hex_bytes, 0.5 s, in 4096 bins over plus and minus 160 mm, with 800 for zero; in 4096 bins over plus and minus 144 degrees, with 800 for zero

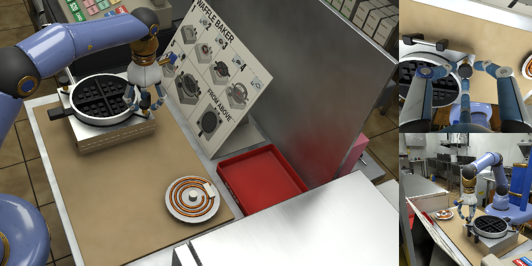R -83 808 824, 0 100 -1, 15 -1 -99, 38, tips 0 -27 147, 23 13 146, -23 13 146. Base. Camera 938, 6 74 67, 100 -8 0

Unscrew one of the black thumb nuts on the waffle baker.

7FC7F88058088028BCC0680081C8087E57F380181B7F3801800800800
